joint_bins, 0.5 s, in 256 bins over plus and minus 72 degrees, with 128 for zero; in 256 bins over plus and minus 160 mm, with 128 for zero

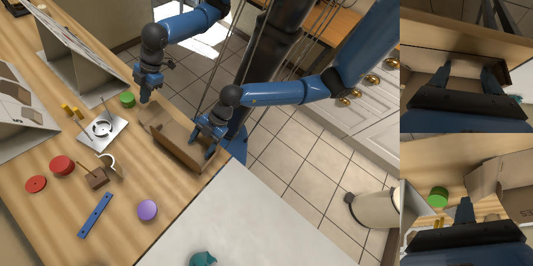R joints -3 -19 118 0 -79 1, 388 -201 85, 34 2 -94, -2 100 1, 0. L joints -43 -18 102 -24 -63 50, 362 58 20, 51 1 -86, 0 100 1, 69. Torso joints 774. Base. Camera 630 183 634, -44 -23 -87, -65 75 13

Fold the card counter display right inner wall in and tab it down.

131 128 118 129 138 125 0 128 128 128 128 128 128 190 128 128 128 128
